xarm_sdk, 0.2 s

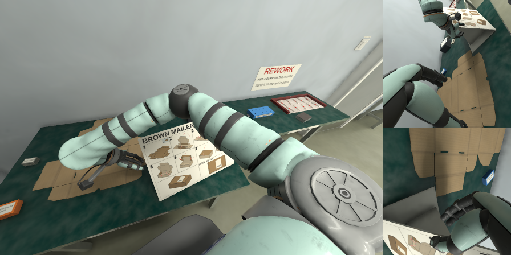R 402 -17 957, -43 -61 -66, 86 -6 -50, 29, tips 13 19 104, 18 60 106, 4 61 106. L 429 401 1072, 24 -8 -97, -26 95 -14, 81, tips 13 10 103, 18 -89 104, 3 -89 105. Base. Head -31 41. Camera 110 -42 1411, 58 -39 -71, -52 -85 5
right.set_servo_cartesian([402.1, -17.4, 956.7, -143.1, 33.9, 108.5])
right.set_gripper_position(308)
right.move_thumb(13.0, 18.6, 104.2)
right.move_index(17.7, 60.2, 105.5)
right.move_middle(3.5, 60.8, 105.5)
left.set_servo_cartesian([428.7, 400.6, 1071.6, -171.5, 12.0, -162.8])
left.set_gripper_position(850)
left.move_thumb(12.7, 10.3, 103.3)
left.move_index(17.8, -89.0, 104.3)
left.move_middle(3.4, -89.5, 105.3)
base.move(0.0, 0.0, 0.0)
head.move(-31.5, 41.2)

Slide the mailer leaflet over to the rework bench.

right.set_servo_cartesian([402.3, -18.1, 957.0, -143.0, 33.9, 108.5])
right.set_gripper_position(319)
right.move_thumb(13.1, 17.6, 104.3)
right.move_index(17.7, 60.7, 105.6)
right.move_middle(3.6, 60.8, 105.6)
left.set_servo_cartesian([428.9, 401.2, 1071.3, -171.5, 12.0, -162.7])
head.move(-31.4, 41.2)
